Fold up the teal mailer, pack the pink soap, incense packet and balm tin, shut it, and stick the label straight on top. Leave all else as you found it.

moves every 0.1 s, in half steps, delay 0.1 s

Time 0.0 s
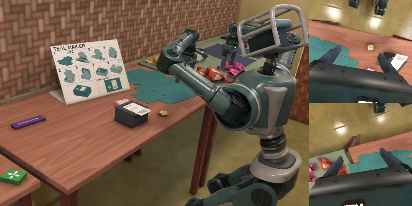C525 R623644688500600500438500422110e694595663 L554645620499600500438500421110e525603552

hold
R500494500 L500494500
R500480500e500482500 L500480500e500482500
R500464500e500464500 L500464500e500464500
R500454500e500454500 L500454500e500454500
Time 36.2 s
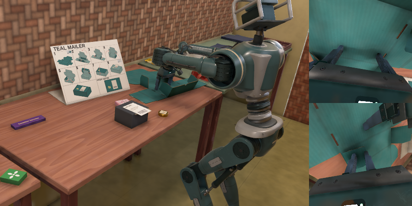C525 R546686735466588468428454448028e637636734 L535690704488598513428501430099e523621626

R507444514506566464540
R511454526505574468540
R515462531503578472540
R519480531503580478540
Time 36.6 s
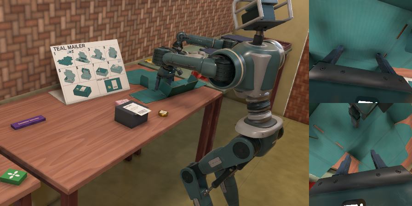C525 R548673737481597486403479487064e632625733 L535690704488598513428501430099e523621626

R521498529505582482537
R521518527507580486500
R521532525508578490500
R517552517506558492500
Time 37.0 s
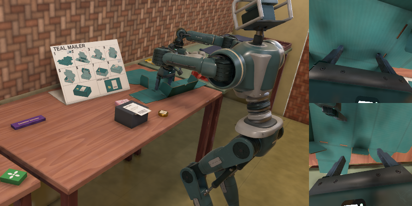C525 R553671743490600501411491544100e632621734 L535690704488598513428501430099e523621626

R508574508502526496500
R506572496
R511548487498500500500
R515514483496500496500
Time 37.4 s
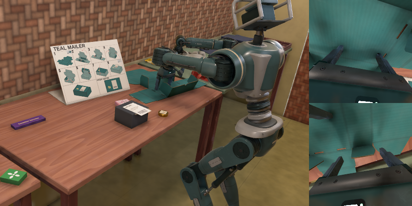C525 R556683744495600506425492565110e633626734 L535690704488598513428501430099e523621626

R519484481492500492500
R525468473487500487500
R531462469483498483500
R536464462479498479500
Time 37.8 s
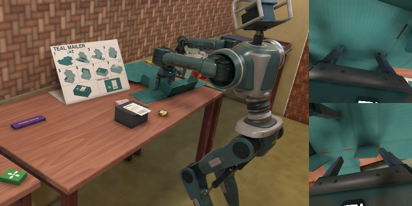C525 R560680741498600503425497566110e635625735 L535690704488598513428501430099e523621626

R542468456477498477500
R544482454479498479500
R546494454483498483500
R544508456487498487500
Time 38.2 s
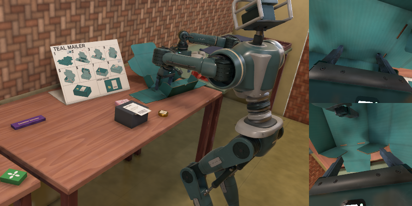C525 R567672733509599491426513566110e636622736 L535690704488598513428501430099e523621626

R540520460
R529524473
R513520487
hold
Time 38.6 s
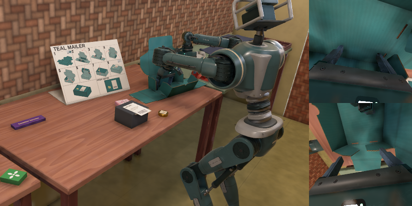C525 R575672725512598487426518565110e642623738 L535690704488598513428501430099e523621626

hold
R506522494502504500500
R509530488508510506500
R510532492508508506500
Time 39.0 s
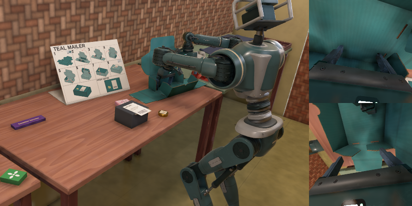C525 R575672724511599489427516566110e643623738 L535690704488598513428501430099e523621626

R504530502504504502494
R498530510500502498500
R493536514500500498474
R491542514504500502500
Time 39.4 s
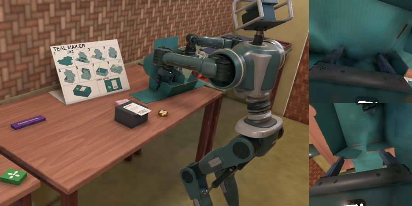C525 R576674723505600494428508569103e646624739 L535690704488598513428501430099e523621626

R495544512506502502500 L500526500
R498540506502502500500 L500506498
L500484492500500496460
L501458472503502488460
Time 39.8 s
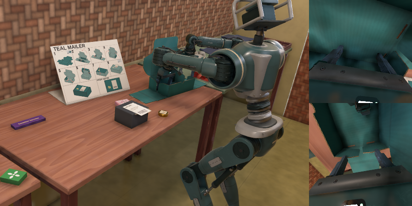C525 R574675725501600498428502569082e646624740 L535690704488598513429500430100e523621626

R504540502 L498436452507502480460
L490416448503502484460
L480398453496500492460
L461408440484500499460
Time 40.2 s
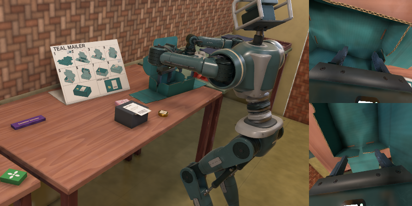C525 R574675726501600498428502569082e647624740 L535677695498599517428510431068e516616614

L440436421476500503460
L420470410480500503460
L412500412488500499460
L404520410492500496500e486506415
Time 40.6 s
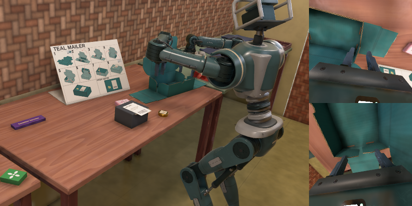C525 R574675726500600498428501569082e647624740 L524662678497600505428501430032e513608602

L404532414494500496500
L406544420496500496500
L415558428496500496500
L426578447
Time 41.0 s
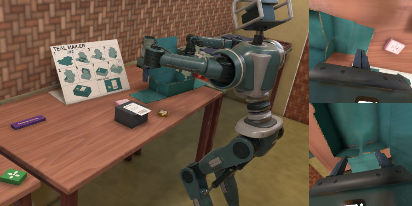C525 R574675726500600498428501569082e647624740 L504668659499600501428501430000e511611584

L441590471
L468584491
L490570502
L498550506
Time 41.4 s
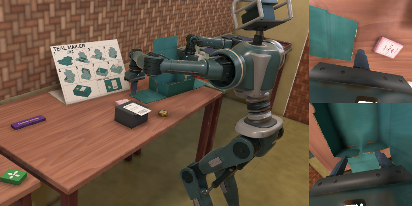C525 R574675726500600498428501569082e647624740 L492684651500600500428501430000e511618580

L500530504
L500512504
hold
L498504504
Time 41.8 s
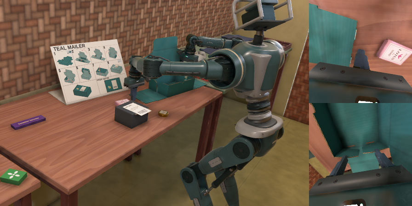C525 R574675726500600498428501569082e647624740 L492691651500600500428500430000e511621581

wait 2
L503504514
L507504526
L511504526e499496522
L511504520e499492518
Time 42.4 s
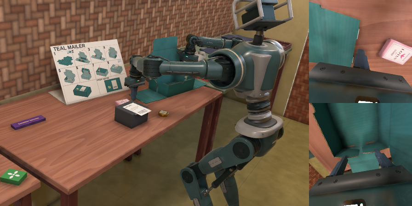C525 R574675726500600498428501569082e647624740 L493691654500600500428500430000e511621583

L507500512e500496506
L504492508
L504480510504502496500
L509472512510502490500
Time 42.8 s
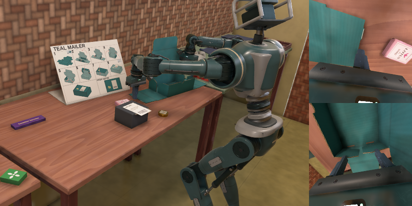C525 R574675726501600499428501569082e647624740 L494690655499600500429499430000e511620584

L513470517517502481500
L515470519523500473500
L519470523527500471500
L521472525527500473500
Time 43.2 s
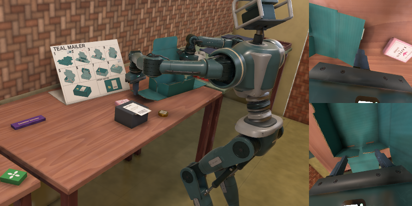C525 R574675726500600499428501569082e647624740 L496684657510599510429514431000e511619580

L525478531523500475500
L530484535521502477500
L536494540515500483500
L540504544510500490500
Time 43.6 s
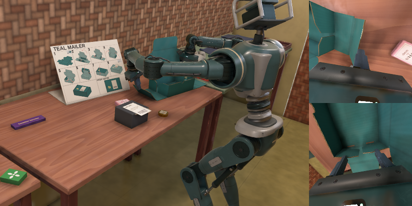C525 R574675726500600498428501569082e647624740 L500677661527593526433538436000e512621577

L544508546
L542506544
L540522542494500504500e498498538
L534536537488500511500e498494544
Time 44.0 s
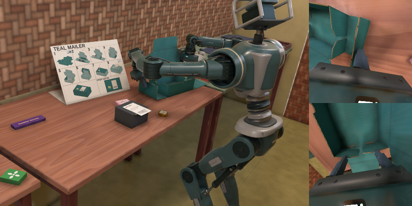C525 R574675726500600498428501569082e647624740 L509677669531590530435543437000e511622581

L506544510485500515500
L479546483483500519500
L469544473481500519500
L475540479479502519500
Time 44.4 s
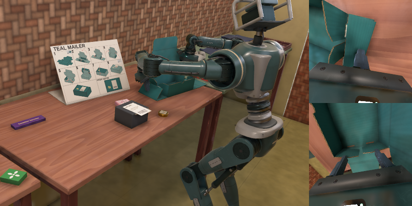C525 R574675726500600498428501569082e647625740 L511684672521595521431530434000e511622587

L490534494483500517500
L504520510488500511500
L513502515498502500500
L515482517508502490500
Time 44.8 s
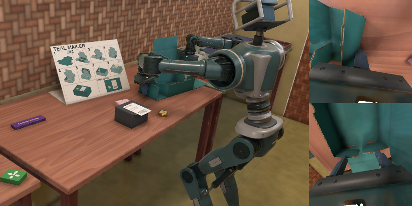C525 R574675726500600498428501569082e646625740 L508689669509599510429514431000e511621591

L517462521519500483500
L523450527527500481500
L532450535531500487500
L529458533528498495507
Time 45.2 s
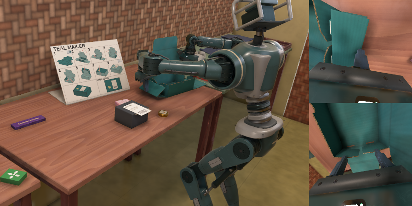C525 R574675726501600498428501570082e647625740 L511682672517596521430527433000e511620587

L527466531526496501500
R504542502 L521472527524496505513
L507468516523496511500
R506544500 L496464506521494515518
